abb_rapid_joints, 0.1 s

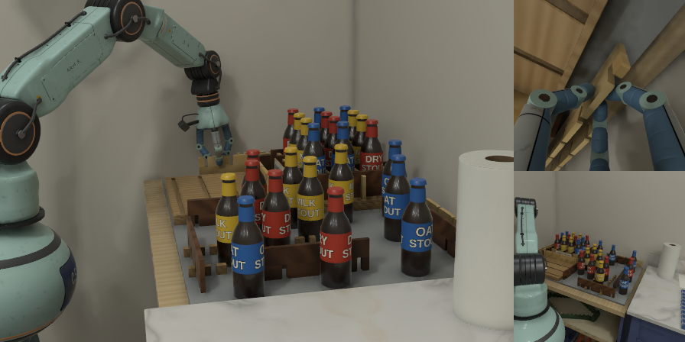R joints -48 52 65 -10 56 -37, 460 476 63, 12 0 -99, 0 100 0, 10, tips 0 -14 146, 11 7 144, -10 7 144. Torso joints 317. Base. Camera 229 -1381 511, 17 95 -25, 98 -18 -3
MoveAbsJ [-47.7,51.6,65.0,-10.2,56.0,-36.8], vmax, fine, tool0;
g_MoveTo 9.9;
Set_thumb [0.0,-14.1,145.7];
Set_index [10.6,6.8,144.4];
Set_middle [-10.2,6.6,144.5];
Set_torso [316.6];
Set_base [0.0,0.0,0.0];

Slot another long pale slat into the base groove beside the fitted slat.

MoveAbsJ [-47.7,51.5,65.0,-10.2,56.1,-36.9], vmax, fine, tool0;
g_MoveTo 21.2;
Set_thumb [0.0,14.9,126.7];
Set_index [-21.4,-12.2,116.4];
Set_middle [21.8,-12.4,116.5];
